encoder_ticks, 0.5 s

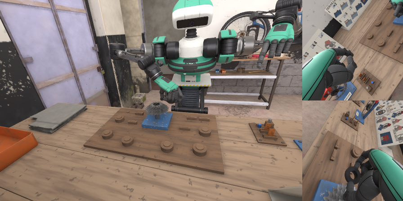R joints 112 51 -105 109 112 -49 -27, 471 -67 120, 0 0 -100, 23 97 0, 19, tips 17 23 106, 17 70 108, 7 45 63, -10 42 56, -22 42 51. L joints 108 94 -66 127 103 -79 12, 395 300 281, 0 -1 -100, -91 42 0, 0, tips 33 -78 94, 29 -110 122, 6 -40 64, -10 -38 59, -22 -37 54. Torso joints 215. Base. Camera 1054 43 421, -85 -31 -43, -29 95 -10
3326,2624,859,3288,3326,1488,1743,19,17,23,106,17,70,108,7,45,63,-10,42,56,-22,42,51,3278,3119,1293,3493,3223,1144,2180,0,33,-78,94,29,-110,122,6,-40,64,-10,-38,59,-22,-37,54,215,0,0,2048

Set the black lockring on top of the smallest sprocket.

3268,2587,936,3165,3468,1314,1418,4,17,29,104,18,61,105,7,45,62,-10,42,56,-21,41,51,3277,3119,1292,3493,3222,1145,2180,0,33,-78,94,29,-110,121,6,-40,64,-10,-37,59,-22,-37,54,216,0,0,2048
